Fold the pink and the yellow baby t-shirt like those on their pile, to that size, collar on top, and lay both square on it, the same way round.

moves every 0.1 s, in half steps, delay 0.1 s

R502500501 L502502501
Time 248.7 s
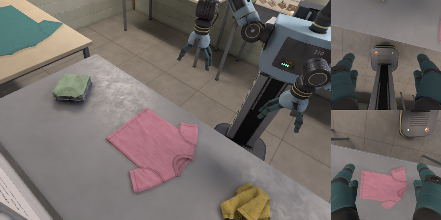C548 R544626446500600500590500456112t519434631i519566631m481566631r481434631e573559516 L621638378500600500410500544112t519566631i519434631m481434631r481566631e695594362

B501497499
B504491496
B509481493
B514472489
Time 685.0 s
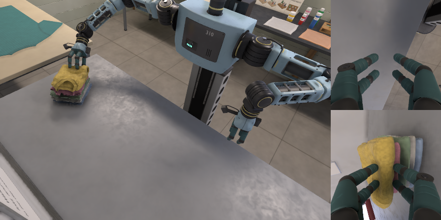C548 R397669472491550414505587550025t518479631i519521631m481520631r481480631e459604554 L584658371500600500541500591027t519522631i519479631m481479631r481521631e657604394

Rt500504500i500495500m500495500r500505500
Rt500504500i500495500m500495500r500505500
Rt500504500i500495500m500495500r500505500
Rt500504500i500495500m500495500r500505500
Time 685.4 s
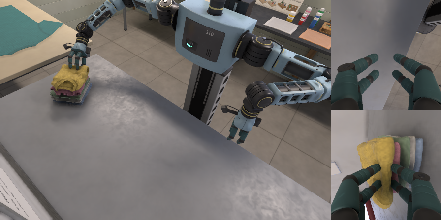C548 R397669472491550414505587550015t518484631i519515631m481515631r481485631e459604554 L584658371500600500541500591027t519522631i519479631m481479631r481521631e657604394

Rt500504500i500495500m500495500r500505500
Rt500504500i500495500m500495500r500505500
Rt500505500i500494500m500495500r500505500
Rt500505500i500494500m500495500r500506500
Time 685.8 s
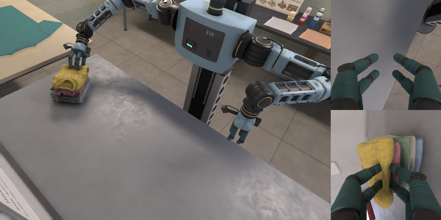C548 R397669472491550414505587550007t518488631i519511632m481511631r481489632e459604554 L584658371500600500541500591027t519522631i519479631m481479631r481521631e657604394

Rt500506500i500493499m500494499r500507499
Rt500507500i500491499m500493499r500508499
Rt500503499i500494498m500495498r500505498
Rt500520489i500469482m500471483r500530483
Rt500534476i500451458m500453460r500547459
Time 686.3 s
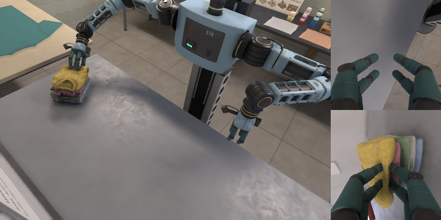C548 R397669472491550414505587550005t518490633i519511634m481510633r481491633e459604554 L584658371500600500541500591027t519522631i519479631m481479631r481521631e657604394

Rt500542464i500446437m500447439r500553438
R501500498i500447437
hold
R501498498
hold
R500498500
R500498500
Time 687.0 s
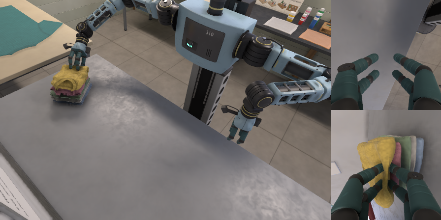C548 R397669472491550414505587550002t519492631i519509633m481509632r481492633e459604555 L584658371500600500541500591027t519522631i519479631m481479631r481521631e657604394

hold
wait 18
R503498500
R503496500
R501490498
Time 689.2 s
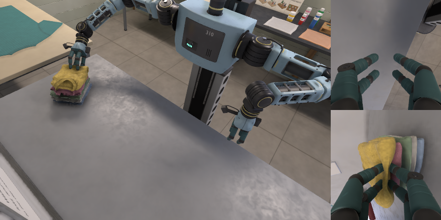C548 R397668472491550414505587550002t519492631i519509633m481509632r481492633e459604555 L584658371500600500541500591027t519522631i519479631m481479631r481521631e657604394

R501486498
R501482496
R502478494
R501476493
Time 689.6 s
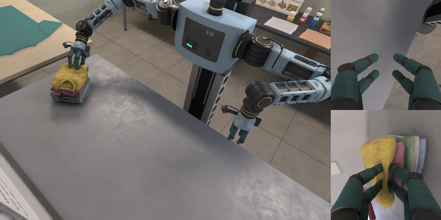C548 R397667472491550414505587550002t519492631i519509633m481509632r481492633e460604555 L584658371500600500541500591027t519522631i519479631m481479631r481521631e657604394

R501476493
R502474491
R502474491
R502472488
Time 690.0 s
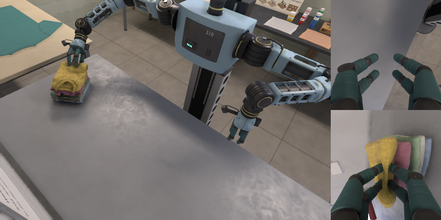C548 R397663470491550414505587550002t519492631i519509633m481509632r481492633e460603556 L584658371500600500541500591027t519522631i519479631m481479631r481521631e657604394

R500472487
R500470487
R500470487
R501472486
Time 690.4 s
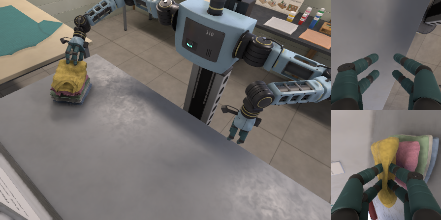C548 R397658469491550414505587550002t519492631i519509633m481509632r481492633e461602556 L584658371500600500541500591027t519522631i519479631m481479631r481521631e657604394

R501472483
R500472482
R499470479
R499472479502500501500
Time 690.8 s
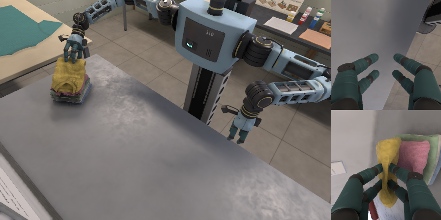C548 R397654466491550414505587550002t519492631i519509633m481509632r481492633e461602556 L584658371500600500541500591027t519522631i519479631m481479631r481521631e657604394

R500472477
R499474479
R501478480
R500482484500500500500
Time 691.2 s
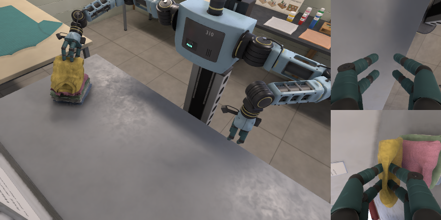C548 R397650463491551414505586551002t519492631i519509633m481509632r481492633e460602556 L584658371500600500541500591027t519522631i519479631m481479631r481521631e657604394

R502488488
hold
hold
hold
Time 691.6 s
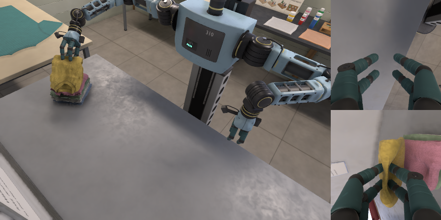C548 R397647461491551414505586551002t519492631i519509633m481509632r481492633e459602555 L584658371500600500541500591027t519522631i519479631m481479631r481521631e657604394

hold
R500498497
R501494493
R500486484503500500500
R499482476
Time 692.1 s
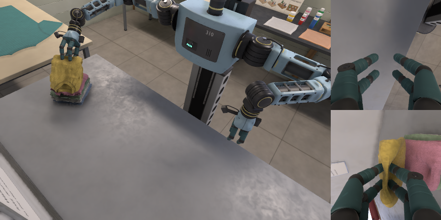C548 R397646460491551414505586551002t519492631i519509633m481509632r481492633e459602555 L584658371500600500541500591027t519522631i519479631m481479631r481521631e657604394

R500476469
R498474465503500500500
R497472462t500540465
R497472459
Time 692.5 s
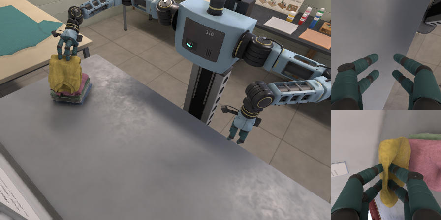C548 R397643455492553415505585552002t519492631i519509633m481509632r481492633e458602553 L584658371500600500541500591027t519522631i519479631m481479631r481521631e657604394

R498474458
R498478458501500498500
R500480456
R500482456503500500500
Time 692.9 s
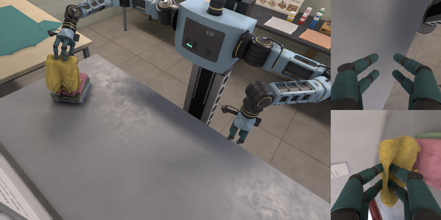C548 R396639449492554416505584553002t519492631i519509633m481509632r481492633e455603550 L584658371500600500541500591027t519522631i519479631m481479631r481521631e657604394

R500482456
R498484458
R499488460502500501500
R499490463
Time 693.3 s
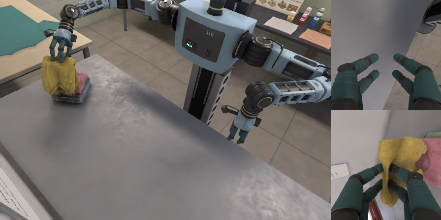C548 R396636442492555417505584554002t519492631i519509633m481509632r481492633e452604545 L584658371500600500541500591027t519522631i519479631m481479631r481521631e657604394

R499492466
R500494469
R500494472503500500500e488496477 Le500502500
R500496474
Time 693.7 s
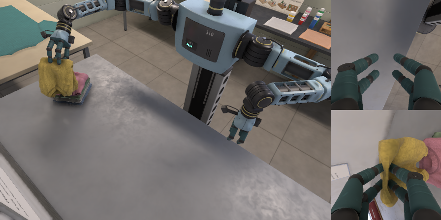C548 R396635437492555417505583555002t519492631i519509633m481509632r481492633e450606541 L584658371500600500541500591027t519522631i519479631m481479631r481521631e657604394

R501496480
R501498486
hold
hold
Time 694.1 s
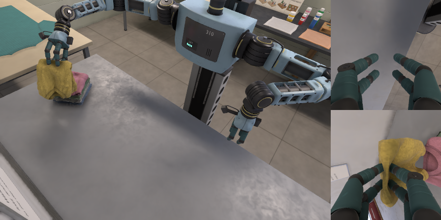C548 R396635433492556418505583556002t519492631i519509633m481509632r481492633e449605538 L584658371500600500541500591027t519522631i519479631m481479631r481521631e657604394

hold
hold
hold
hold
hold
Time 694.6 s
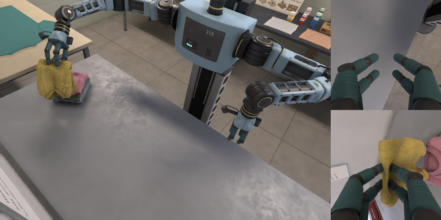C548 R396634433492556418505583556002t519492631i519509633m481509632r481492633e448605538 L584658371500600500541500591027t519522631i519479631m481479631r481521631e657604394

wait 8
R501500498
R502498494500502500500
R502494488
R501492483498504499500
R501492480
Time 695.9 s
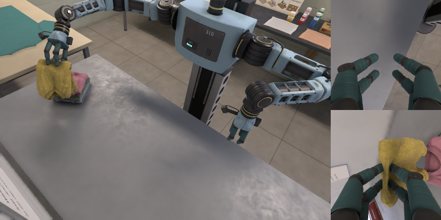C548 R396634432492557418506582556002t519492631i519509633m481509632r481492633e448605537 L584658371500600500541500591027t519522631i519479631m481479631r481521631e657604394

R499494479497504500500
R499498479499504502500
R499502479499504502500
R501506480500504500500
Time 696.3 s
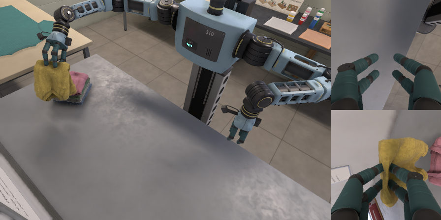C548 R396633429490556418507583555002t519492631i519509633m481509632r481492633e447605535 L584658371500600500541500591027t519522631i519479631m481479631r481521631e657604394

R500508484500504500500
R500510490
R503510497
R502510504
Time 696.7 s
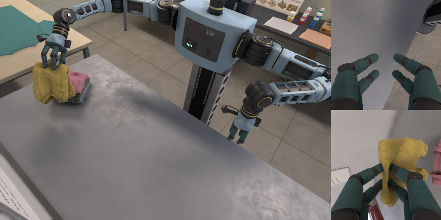C548 R395634426489556418508583555002t519492631i519509633m481509632r481492633e447606533 L584658371500600500541500591027t519522631i519479631m481479631r481521631e657604394

R504510508
R501510511
R503510513
R502508517
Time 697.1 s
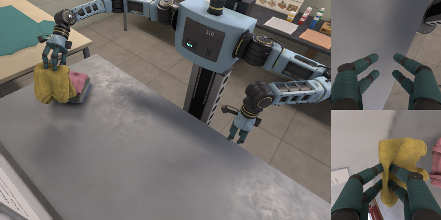C548 R396636427488556418508583555002t519492631i519509633m481509632r481492633e447606534 L584658371500600500541500591027t519522631i519479631m481479631r481521631e657604394

R502506520
R503506525
R503506528
R503506531
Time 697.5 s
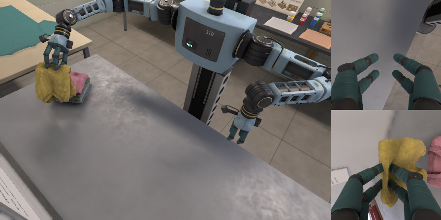C548 R396636430489556418508583555002t519492631i519509633m481509632r481492633e448606536 L584658371500600500541500591027t519522631i519479631m481479631r481521631e657604394

R504506534
R505508532
R504508534
R504510534498500499500
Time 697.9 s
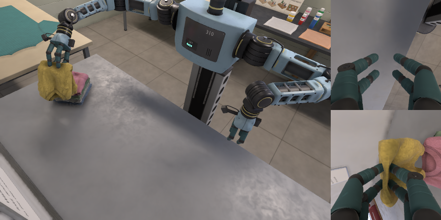C548 R396637435488556418508583555002t519492631i519509633m481509632r481492633e449605540 L584658371500600500541500591027t519522631i519479631m481479631r481521631e657604394

R502512535497500500500
R504514534
R502514535
R504514534
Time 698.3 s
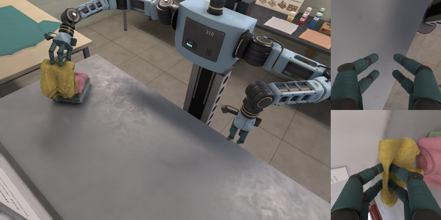C548 R396639440488555417508583555002t519492631i519509633m481509632r481492633e451605543 L584658371500600500541500591027t519522631i519479631m481479631r481521631e657604394

R504516534498500499500
R504516534
R504518534
R504518534
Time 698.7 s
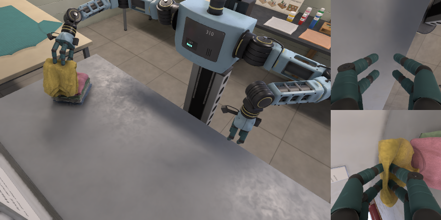C548 R396641445488555417508584554002t519492631i519509633m481509632r481492633e453604547 L584658371500600500541500591027t519522631i519479631m481479631r481521631e657604394

R504520534
R504520534
R505522532
R505524532
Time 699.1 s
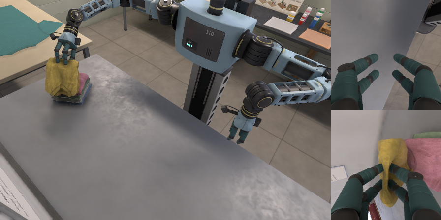C548 R397644450489555417508584554002t519492631i519509633m481509632r481492633e455603550 L584658371500600500541500591027t519522631i519479631m481479631r481521631e657604394

R504524529
R503524528
R503526528
R503526525
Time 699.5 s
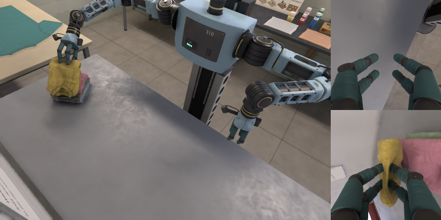C548 R397647454489555417508584554002t519492631i519509633m481509632r481492633e457602552 L584658371500600500541500591027t519522631i519479631m481479631r481521631e657604394

R503526525
R501526524502500501500
R502528523
R502528523503500500500
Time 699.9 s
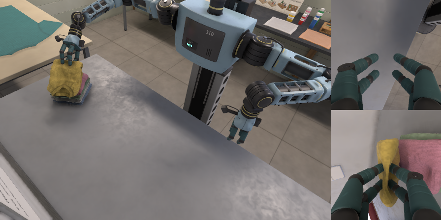C548 R397651458488555417508584554002t519492631i519509633m481509632r481492633e458602553 L584658371500600500541500591027t519522631i519479631m481479631r481521631e657604394

R504530521
R504530521503500500500
R502532520503500500500
R502532520503500500500
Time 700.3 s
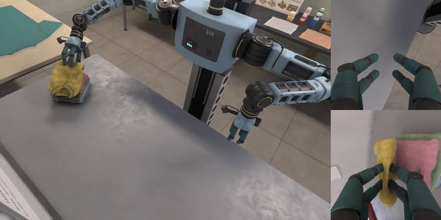C548 R397656461489556418508583555002t519492631i519509633m481509632r481492633e458602554 L584658371500600500541500591027t519522631i519479631m481479631r481521631e657604394

R500532518504500498500
R502530517506500499500
R501528514t500540466
R503526513506500499500
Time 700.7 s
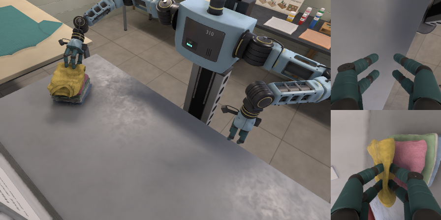C548 R397660463489558419508582557002t519492631i519509633m481509632r481492633e459602554 L584658371500600500541500591027t519522631i519479631m481479631r481521631e657604394

R503524513506500499500
R501522511506500499500
R501520511506500499500
R501518508506500499500
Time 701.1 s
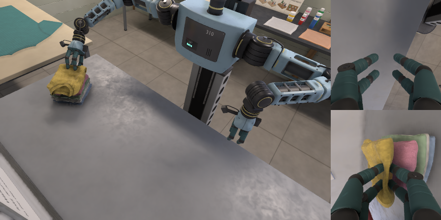C548 R398664465489560421508580559002t519492631i519509633m481509632r481492632e458602554 L584658371500600500541500591027t519522631i519479631m481479631r481521631e657604394

R501516508506500499500
R502514507
R502510504503500500500
R502508504503500500500
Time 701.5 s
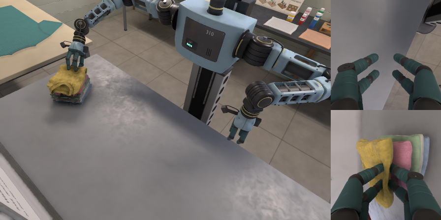C548 R398666466489562422509578562002t519492631i519509633m481509632r481492632e458602554 L584658371500600500541500591027t519522631i519479631m481479631r481521631e657604394

hold
hold
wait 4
R502502504
R501502506e503504505
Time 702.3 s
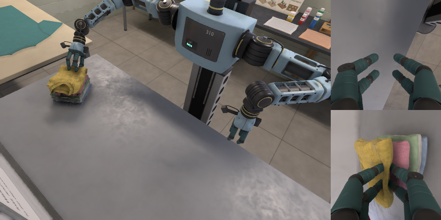C548 R398667467489563423509578562002t519492631i519509633m481509632r481492632e458602554 L584658371500600500541500591027t519522631i519479631m481479631r481521631e657604394

R501504508501500498500e503506505 Le500498500
R501504508
R501504508503500500500
R501504508
